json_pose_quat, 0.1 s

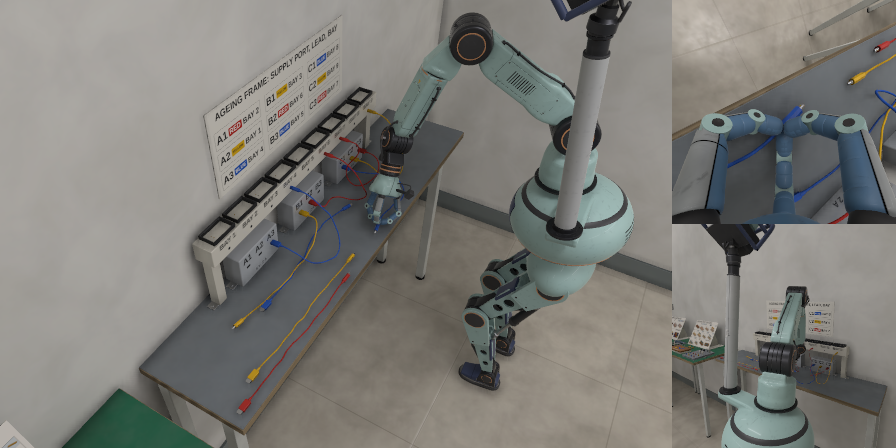R 385 304 21, -8 52 -85, 78 57 27, 3, tips 0 -10 132, 8 4 130, -9 5 132. Base. Camera -125 1416 1178, 37 -62 -69, -86 -51 0
{"arm": {"position": [0.385, 0.304, 0.021], "rotation": [0.153, -0.405, -0.873, -0.226], "gripper": 0.003, "thumb": [0.000, -0.010, 0.132], "index": [0.008, 0.004, 0.130], "middle": [-0.009, 0.005, 0.132]}, "base": [0.000, 0.000, 0.000]}

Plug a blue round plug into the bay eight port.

{"arm": {"position": [0.385, 0.304, 0.028], "gripper": 0.000, "thumb": [0.000, -0.005, 0.129], "index": [0.004, 0.002, 0.128], "middle": [-0.002, 0.001, 0.127]}}
